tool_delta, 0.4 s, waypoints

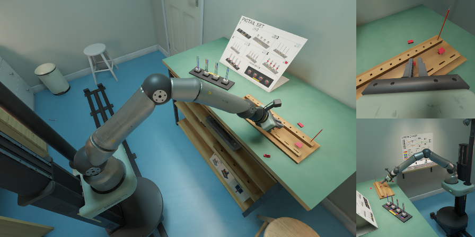R 412 638 465, 82 57 5, 6 0 -100, 12. Base. Camera 697, -6 77 64, 100 8 0

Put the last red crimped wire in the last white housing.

R547589571502502498500
